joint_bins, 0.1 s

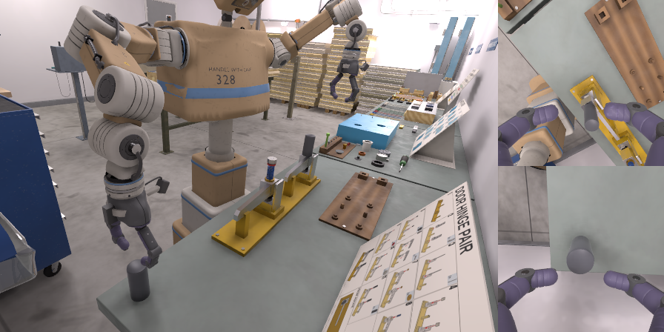R joints 100 50 -130 58 -65 22 89, 421 -539 923, -1 0 -100, 98 20 -1, 47, tips 0 -32 130, 0 31 130. L joints 142 36 -125 112 -74 36 -42, 355 289 1140, 0 0 -100, 93 -36 0, 46, tips 0 32 130, 0 -31 131. Torso joints 564. Base. Camera 829 -672 1311, -63 65 -42, 69 72 8

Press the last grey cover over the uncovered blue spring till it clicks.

128 128 128 128 128 128 128 95 128 128 128 128 128 128 128 128 128 128 128 128 128 95 128 128 128 128 128 128 128 128 128 128
